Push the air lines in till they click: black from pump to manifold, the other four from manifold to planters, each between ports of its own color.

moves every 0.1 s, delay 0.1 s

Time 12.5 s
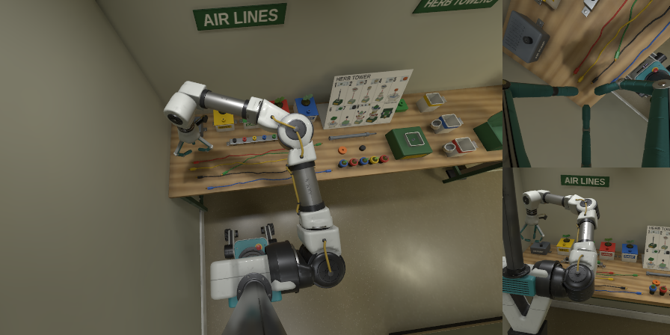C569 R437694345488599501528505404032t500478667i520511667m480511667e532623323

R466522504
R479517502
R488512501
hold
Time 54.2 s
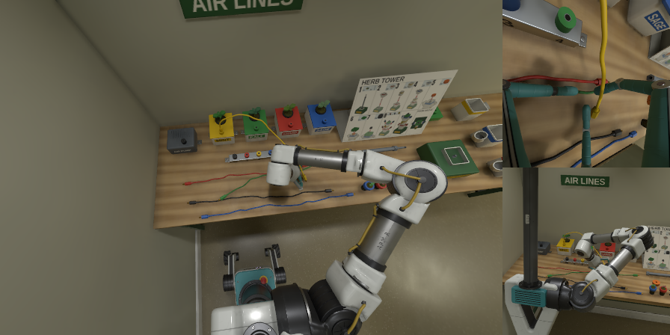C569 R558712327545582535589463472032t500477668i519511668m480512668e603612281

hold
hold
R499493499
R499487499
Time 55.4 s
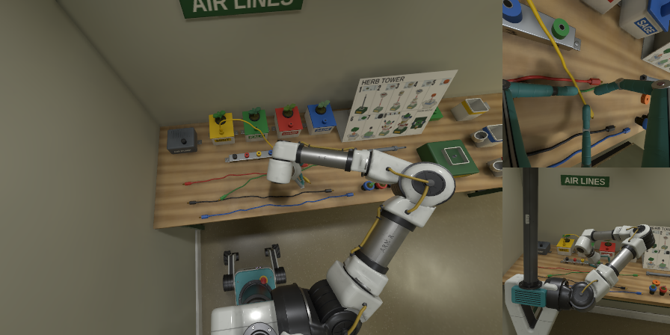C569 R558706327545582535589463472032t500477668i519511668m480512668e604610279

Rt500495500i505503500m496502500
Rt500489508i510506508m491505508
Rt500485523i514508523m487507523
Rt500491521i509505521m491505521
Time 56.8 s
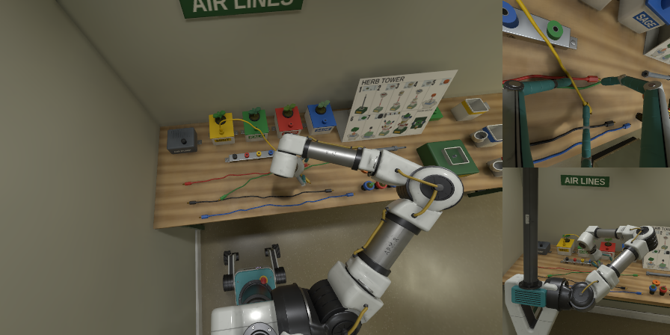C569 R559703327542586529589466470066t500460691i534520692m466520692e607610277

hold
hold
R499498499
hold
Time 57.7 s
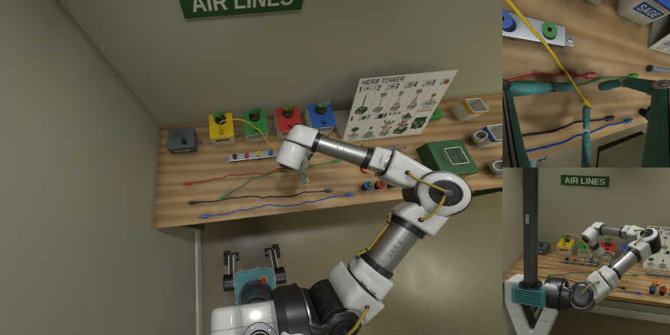C569 R560700325536591521590471467046t500470672i525515672m475514672e611611274

R513504489493506509500t500504498i496497498m504498498
R514504488492507510500t500502500i498499500
R514504487491507510500t500505497i495497497m506496497
R514504487491507510500t500513494i487492493m513492493e522514484
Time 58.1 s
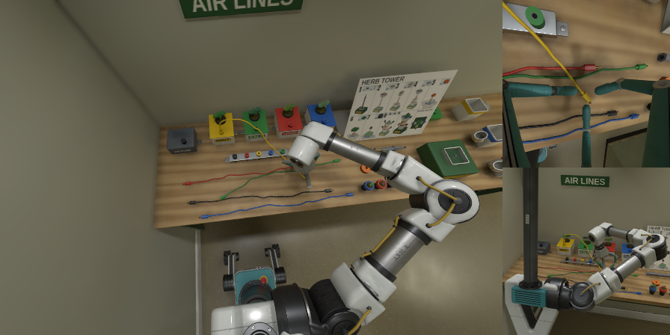C569 R564702321528595511590478463034t500476667i520512668m480512668e618615270

R514505487492507510500t500500501i500500501m499500501
R513504488492507510500
R511503490494506508500
R508502493495504505500
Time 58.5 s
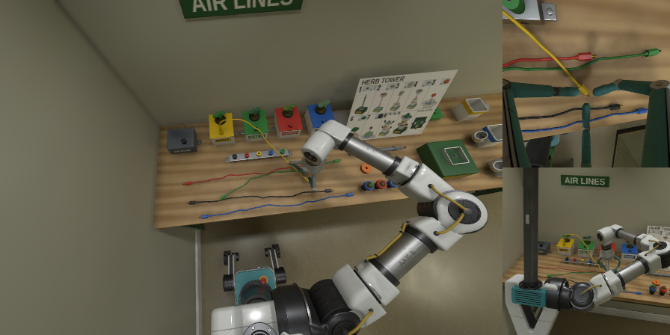C569 R568704317517599500589484457029t500478667i518510667m482510667e626620265

R504501495
hold
hold
hold
hold
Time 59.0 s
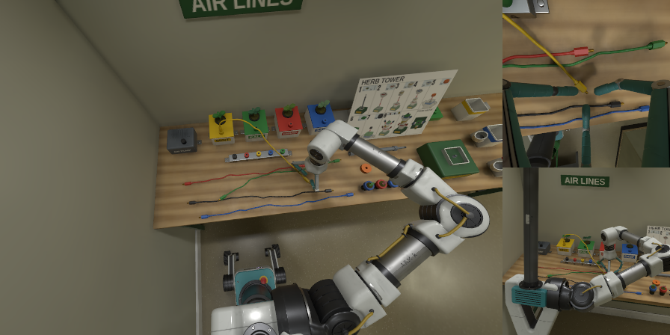C569 R569705315514599496588486456031t500478668i519511668m481511668e628622262

R498504499
R496511499500500501500
R493520498
R492526498
R493526498
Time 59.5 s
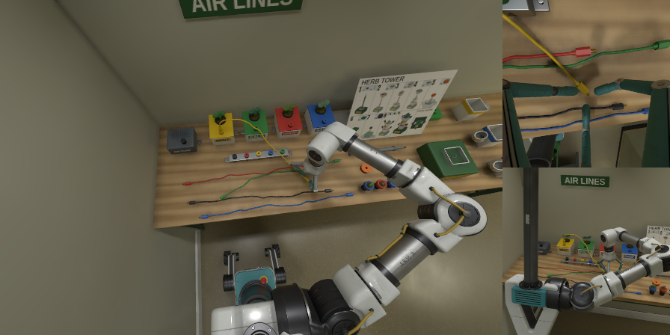C569 R568708315513599496588486456031t500478668i519511668m481511668e628624263

R495521498
R497515498
R498509499
R499505499
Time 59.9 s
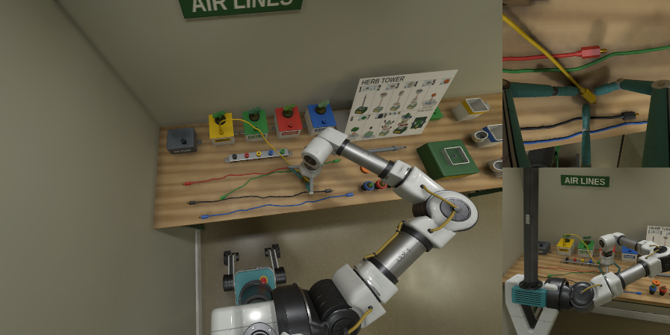C569 R566715315513599496589486456031t500478668i519511668m481511668e627626265

hold
hold
hold
Rt500504501i495497500m505497500
hold
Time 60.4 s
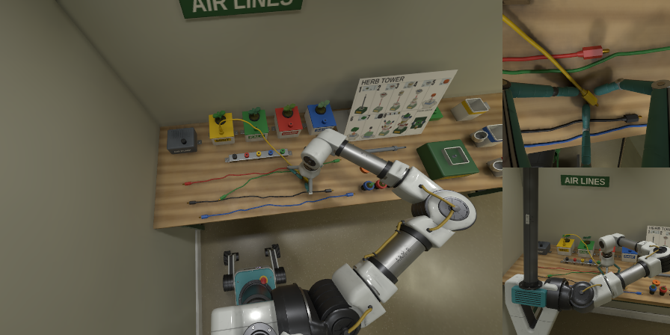C569 R566717315513599496589487456031t500479667i519511668m481511668e627627266

Rt500504501i495497500m505497500
Rt500504501i495497500m505497500
Rt500499501i500500499m505498500
Rt500501500i497498498m503499498
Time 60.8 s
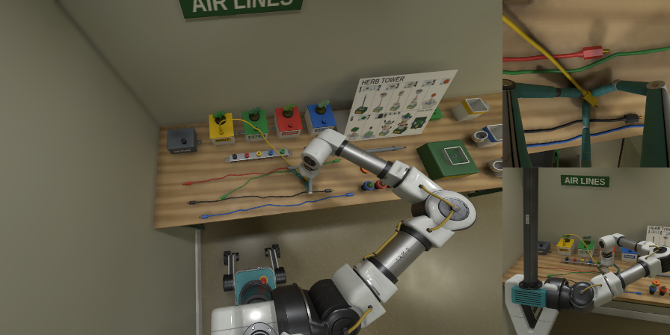C569 R566717315513599496589487456019t500484667i514508668m486508668e627627266

Rt500505498i492496496m507497496
Rt500509496i487493494m510495494
Rt500509495i486493493m511494493
Rm511495495
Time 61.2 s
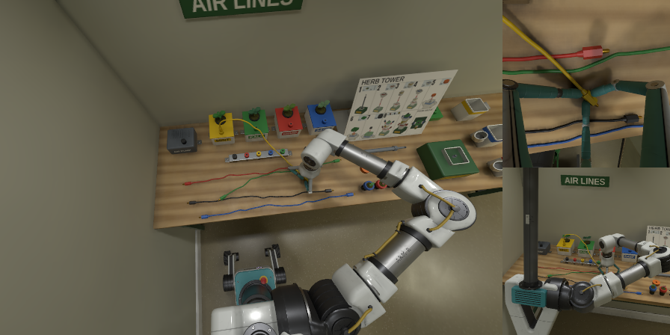C569 R566717315513599496589487456015t500486666i514508667m489506667e627627266

Rt500508496i486492493
hold
R500498499
R500496499
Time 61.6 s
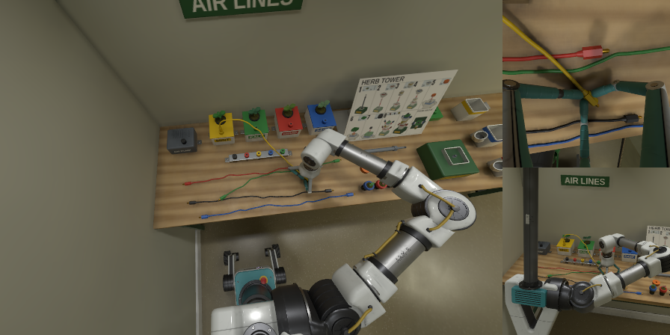C569 R566717315513599496589486456011t500489665i513508667m491501664e627627266

R499492499e501497498
R498486500e500494498
R495478501502501501500e500492497
R492470503505503502500
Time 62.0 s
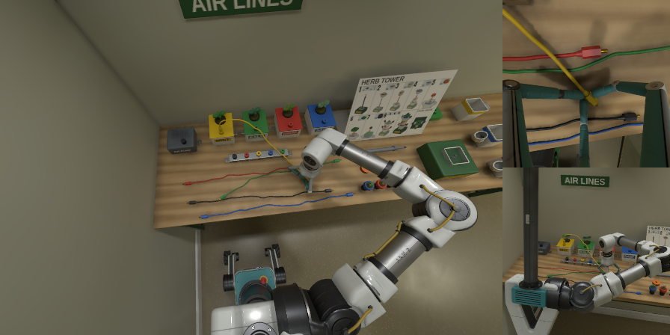C569 R566716315513599496589487456010t500490665i513509668m491500664e627626265

R486464507510505504500
R480461510515507505500t500506497i486489492m509501497
R473463515520509507500
R466466518524511509500
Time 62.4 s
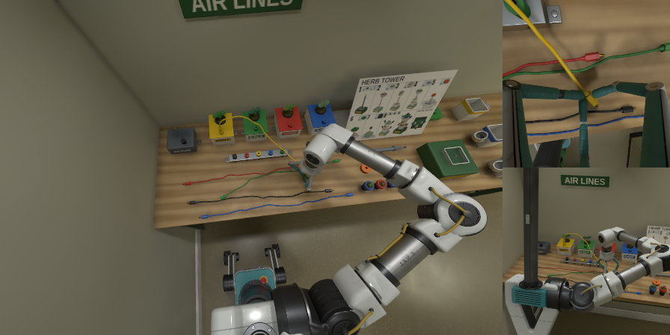C569 R562705318509599505587494450010t500490665i512510668m492498664e628622263

R461471522527512511500e500490495
R456475524528512511500e494486501
R453479526529512511500
R450482528529513511500
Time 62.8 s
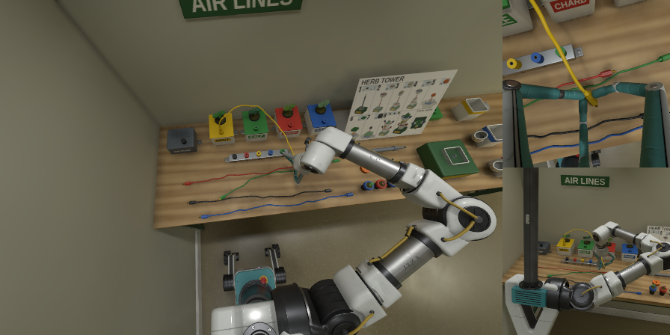C569 R550695327501595533579519441010t500490665i512510669m492498664e627618262

R449486529529513512500
R449490528529513512500
R450493527529512512500
R452496526529512512500e452494537
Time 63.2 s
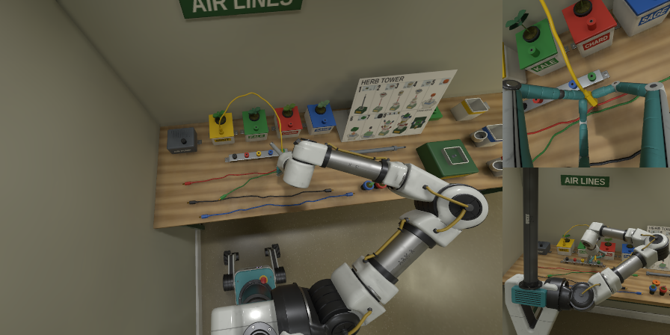C569 R534690339498579562566548441010t500490665i512510669m492498664e618613269

R455500524527512511500
R459504522525511510500
R464508518521509509500
R471510515516507507500
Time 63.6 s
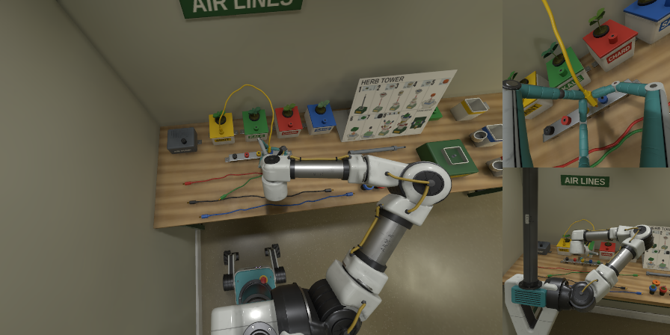C569 R519688349500556583551571452009t500490665i512510669m492498664e601612283

R479510510511504505500
R487509506
R494506503503501501500
R497503501
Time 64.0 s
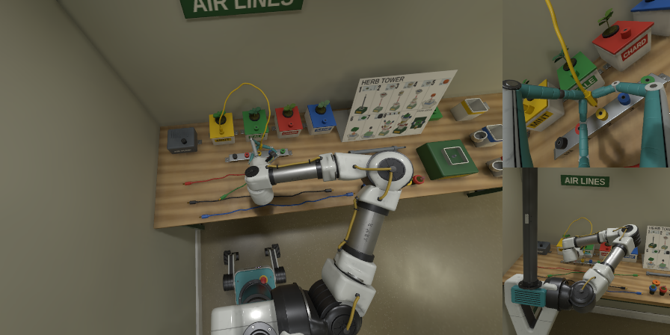C569 R512691354502543590543581460009t500491665i512510669m492498664e589617290

hold
hold
hold
hold
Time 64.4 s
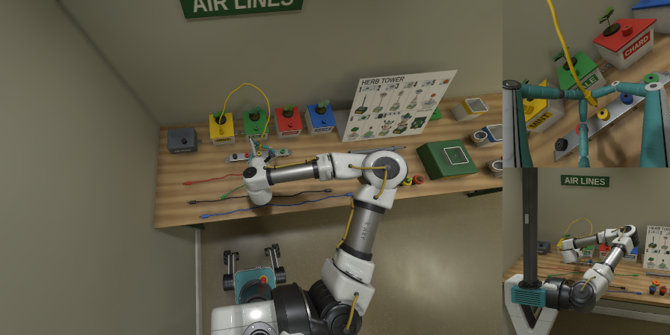C569 R511692355502542591543582461009t500491665i512510669m492498664e588618291

hold
R499502495e499501501
R499506493e498503502
R499509493e497505503
R499509496e497506503
R499508498
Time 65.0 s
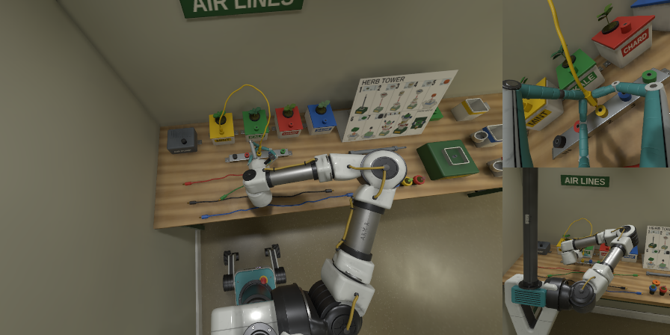C569 R511694353502542591543581461009t500491665i512510669m492498664e587618291

R499507499
R499505499
R499505499
R499503498500500499500
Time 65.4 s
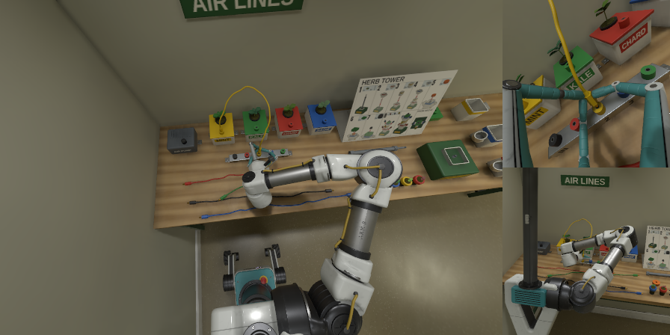C569 R511697353502542591543581461009t500491665i512510669m492498664e586620292

R499502498
R499501497500499498500
R499501496500499498500
R498501495500498497500
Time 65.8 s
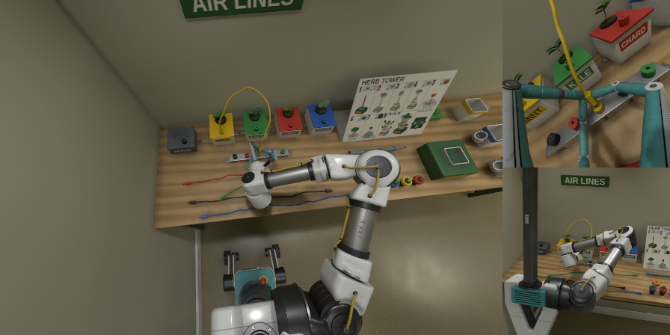C569 R511698353502542591543581461009t500490665i512510669m492498664e586620293

R498501494
hold
hold
hold
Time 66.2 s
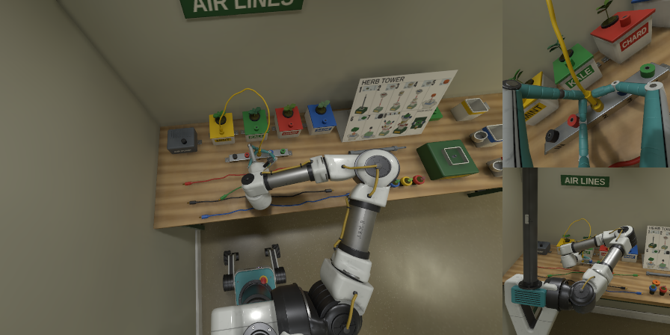C569 R511698352502542591546580462009t500491664i512510669m492498664e585620293

hold
hold
hold
R500501498
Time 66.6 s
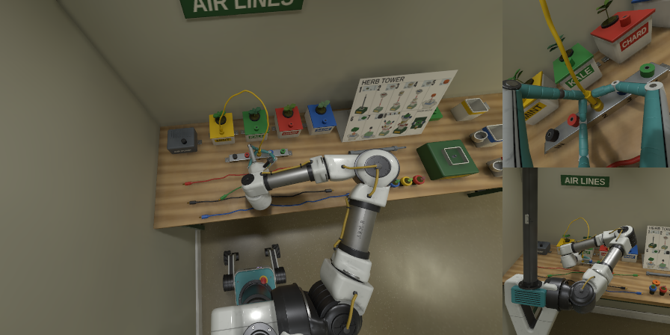C569 R511698351502542591546580462009t500491664i512509669m492498664e585620293

R500502498t500511494i479485484m515499492
R500504498t500518488i471481476m523494485
R499505499
R499507499t500516490i471480475m522496487
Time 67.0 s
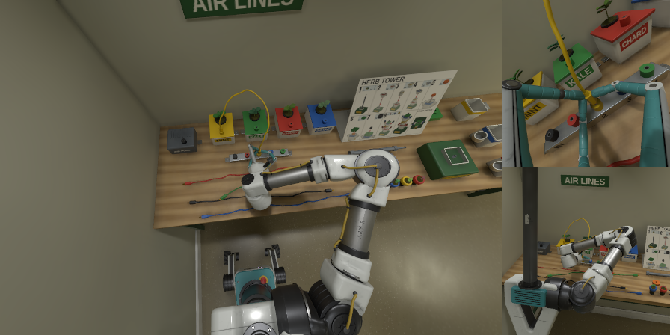C569 R511698351502542591546580462008t500491664i512509669m493497663e585620293

R498507498t500517489i471480477m522495486
R498508498
R498510498
R499512498
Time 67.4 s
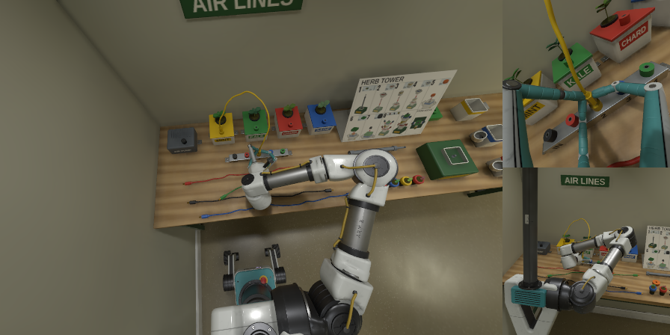C569 R511699352502542591546580462007t500492662i512510669m494496663e585621294

R499513498
R499511498
hold
R499511498
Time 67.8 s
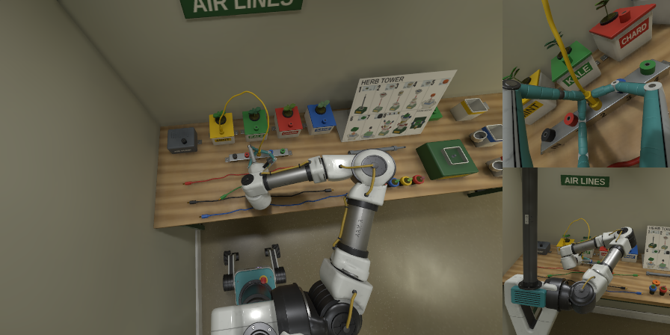C569 R511701353502542591546580462008t500491663i512509669m494495663e584622295

hold
R499510498
hold
hold
R499508498
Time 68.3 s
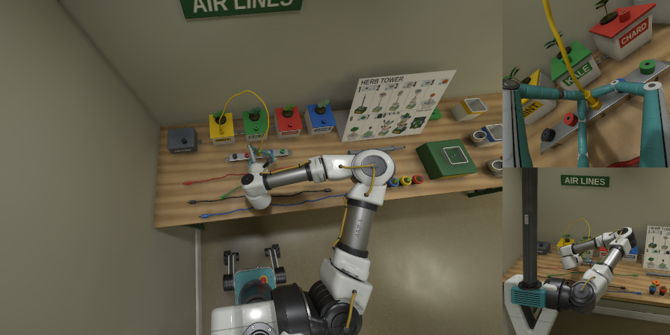C569 R510701353502542591546580462008t500491662i512508669m494494663e584623295

R500507498e499502501
R500504498e499499500
R500501498
R500499498
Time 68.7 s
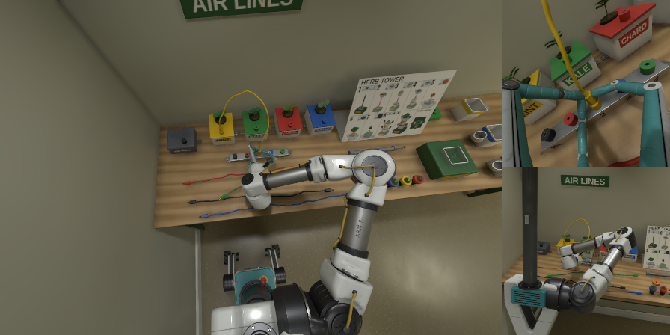C569 R511701353502543590546580461008t500491662i512508669m494495663e584622295

R500498498
R500498498
R500498498
hold
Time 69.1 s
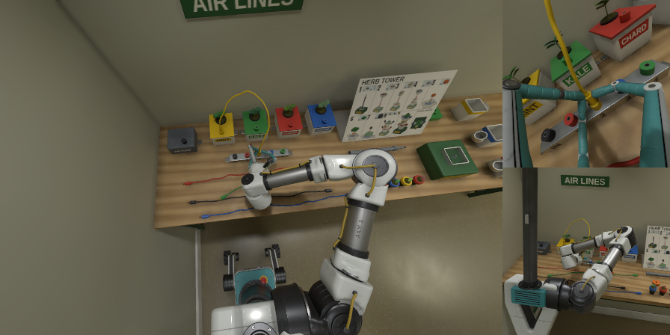C569 R511700352502543590547579461008t500492662i512509669m494495663e584621294

hold
Rt500515491i474482479m518494488
Rt500504498i487489489m506501497
Rt500490504i502498497m491510503
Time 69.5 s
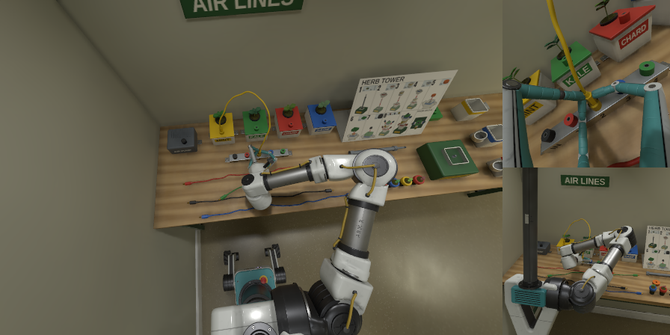C569 R511700352502542591547580462007t500492662i511510669m494496663e585621293

Rt500486505i508501499m487516505
Rt500485505i509501499m484515505
Rt500493502i508502500m492509502
Rt500499500i502501500m498503500
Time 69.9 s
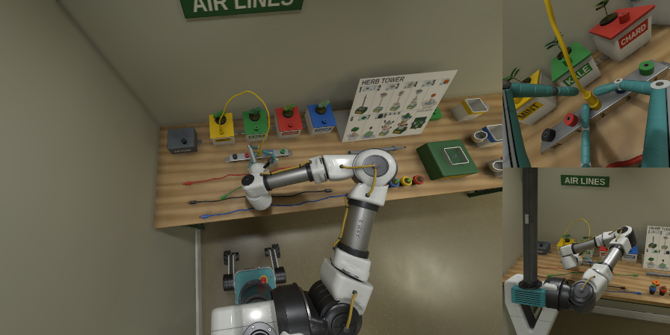C569 R511700352502542591546580462032t500477668i519511668m480510667e585621293

Rm501501500
R499498498
R499497496m501500500
R498493491499500499500
R497490484498499499500m501499500
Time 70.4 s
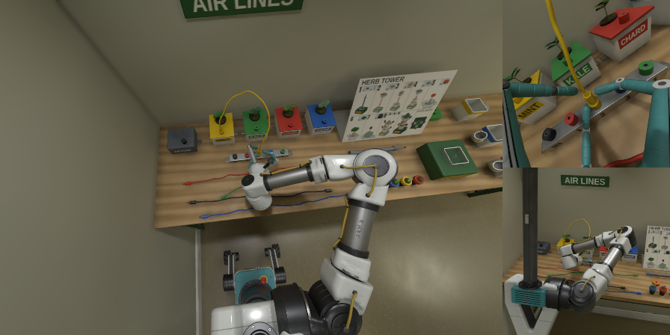C569 R511700351502542591546580462033t500477667i520511667m480512667e585621293

R494487476494498499500
R490486469488497500500
R483487464481495500500e511483490
R475489459475493499500e507481490
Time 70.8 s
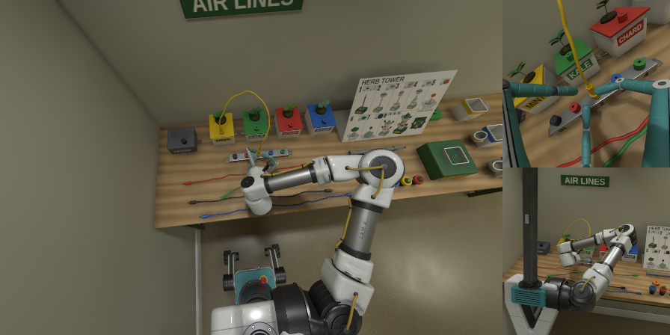C569 R509696343500550587548576456032t500477667i520511667m481511667e586618292

R467492456471491499500
R460494452469490499500
R455497451468490500500
R452499450467490500500
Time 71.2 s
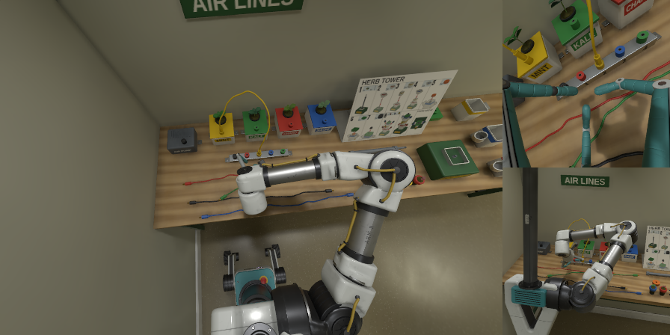C569 R498696327494575566554558439032t500477667i520511667m481511667e586612289

R452502451467490499500
R453504453467490499500e473517514
R455508457468490500500
R459510462469490500500
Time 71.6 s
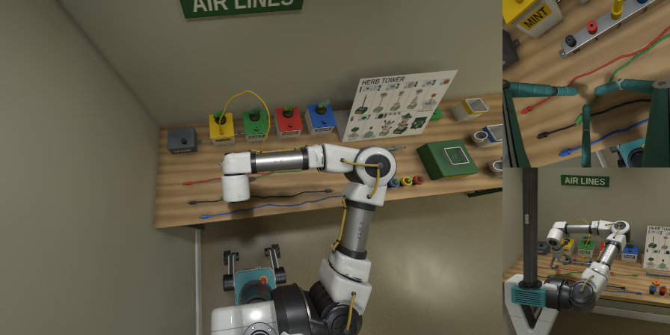C569 R482698309489594533562532428032t500477667i520511667m481511667e578615293

R467513469473491500500
R474513476478493500500
R482512483485495500500
R489510489491498500500
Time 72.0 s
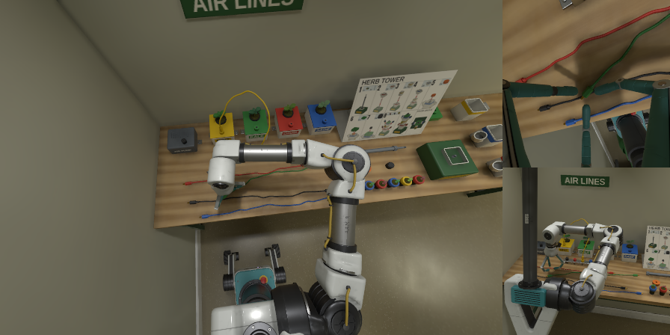C569 R471703297488599502569510428032t500477667i520511667m481511667e569624298

R494507494496499500500
hold
hold
hold
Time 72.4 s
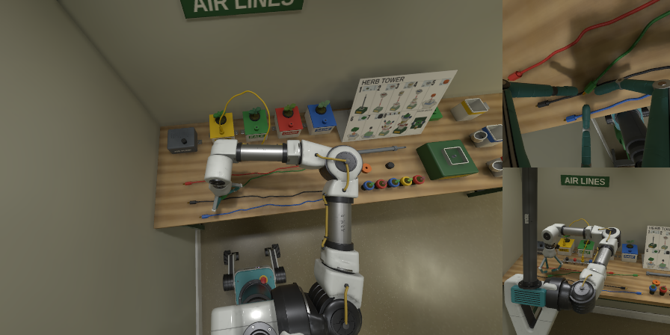C569 R469705295488599497570506429032t500477667i520511667m481511667e567628299

hold
R501505498499500501500
R503511497498500503500
R505519497497499504500
R506523497496499505500
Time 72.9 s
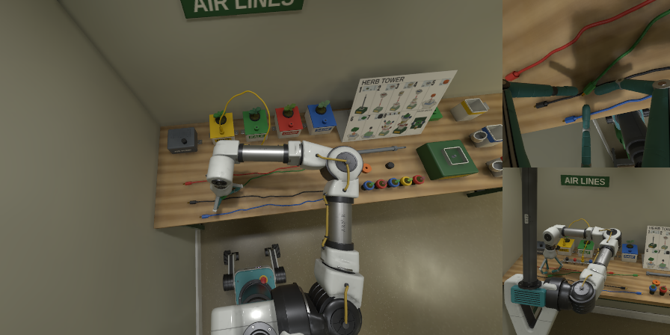C569 R470708295486599495570506429032t500477667i520511667m481511667e568629300

R505523497
R503519498
R501513498
R499509498
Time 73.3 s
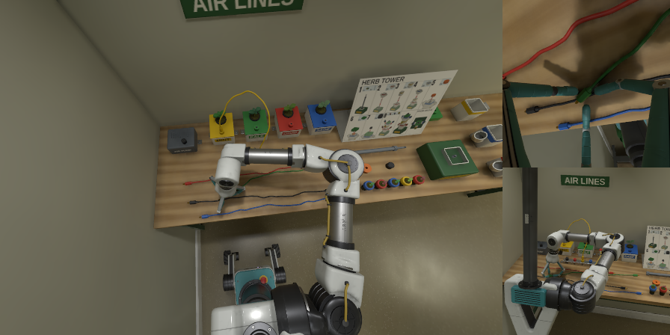C569 R471715294483598492570507429032t500477667i520511667m481511667e572636300

hold
hold
hold
hold
Rt500505500i496498500m504498500
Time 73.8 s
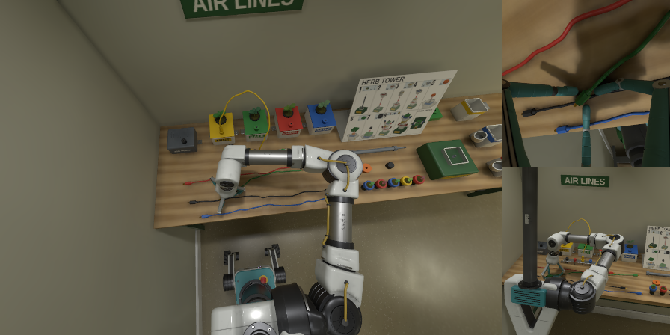C569 R471717294483598492570507429032t500477667i520511667m481511667e572637300

hold
Rt500505500i496498500m504498500
Rt500505500i496498500m504498500
Rt500505500i496498500m504497500
